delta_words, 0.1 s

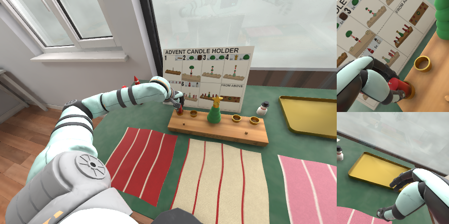R 527 344 121, -27 94 21, 61 0 79, 49, tips 13 8 105, 18 70 105, 3 70 105. L -11 433 439, 2 100 1, -54 2 -84, 19, tips 12 -20 104, 18 -52 106, 3 -52 105. Base. Head 40 36. Camera 511, -11 72 69, 99 15 0

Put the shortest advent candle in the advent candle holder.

R right 0 open 1t500500500i500500500m500499500 L down 3 close 15t501489498i499509497m500503499 B500500500
